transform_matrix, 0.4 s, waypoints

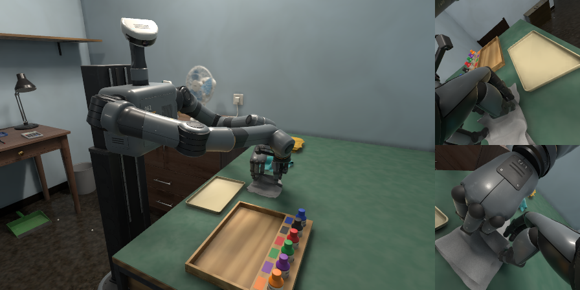R 560 203 49, 1 0 -100, -11 99 0, 34, tips 17 21 123, 26 72 124, 6 72 124, -13 40 66. L 468 189 51, -1 -1 -100, -8 100 0, 1, tips 17 -30 124, 24 -49 124, 6 -46 123, -14 -42 56. Base. Camera 729 -789 536, -39 86 -33, 91 41 0
right matrix: -0.994 -0.105 0.005 0.560 -0.105 0.994 0.001 0.203 -0.005 0.000 -1.000 0.049; gripper: 0.034; thumb: 0.017 0.021 0.123; index: 0.026 0.072 0.124; middle: 0.006 0.072 0.124; ring: -0.013 0.040 0.066
left matrix: -0.997 -0.083 -0.006 0.468 -0.083 0.997 -0.005 0.189 0.007 -0.005 -1.000 0.051; gripper: 0.001; thumb: 0.017 -0.030 0.124; index: 0.024 -0.049 0.124; middle: 0.006 -0.046 0.123; ring: -0.014 -0.042 0.056
base: 0.000 0.000 0.000

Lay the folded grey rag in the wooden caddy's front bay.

right matrix: -0.994 -0.105 0.005 0.559 -0.105 0.994 0.001 0.203 -0.005 0.000 -1.000 0.020; index: 0.025 0.072 0.125
left gripper: 0.000; thumb: 0.019 -0.050 0.117; index: 0.023 -0.041 0.121; middle: 0.006 -0.039 0.119; ring: -0.013 -0.042 0.057
base: 0.000 0.000 -0.001
